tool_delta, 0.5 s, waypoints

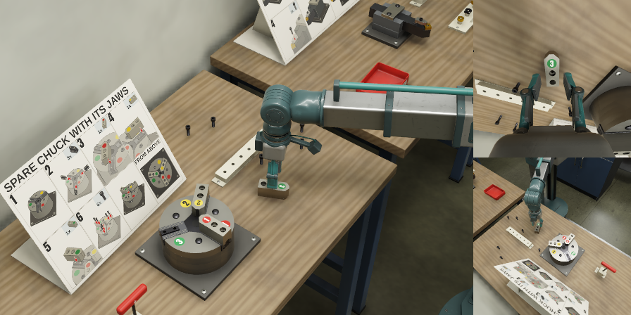R 84 1322 1221, 0 100 0, -20 0 -98, 42. Base. Camera 1390, 0 72 70, 100 1 0

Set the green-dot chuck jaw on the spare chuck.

R500500538
